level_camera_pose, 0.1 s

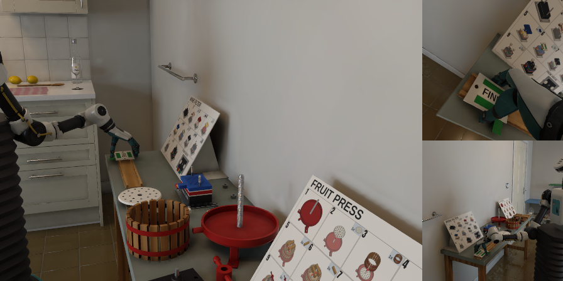R -385 576 1781, 0 100 0, 95 0 30, 88, tips 16 -4 125, 21 98 126, 4 99 125, -12 99 122, -28 100 105. Base. Camera 596, 0 27 96, 100 -1 0
R404644695500600500595500530088t500500500i500500500m500500500r500500500l500500500 B500500500

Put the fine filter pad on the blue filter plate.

R404644695500600500595500530070t499509499i500491499m500489500r500490500l500494502
